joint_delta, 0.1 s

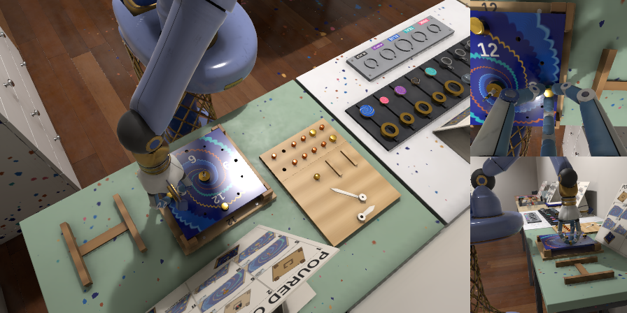R joints 0 49 -47 112 53 44 39, 406 -258 61, 1 1 -100, -48 -88 -1, 13, tips 0 -15 146, 13 7 146, -13 8 146. Torso joints 586. Base. Camera 721 -294 715, -41 29 -86, 55 83 1

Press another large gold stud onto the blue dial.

R497506494500510503492487t500507497i492495496m509495495
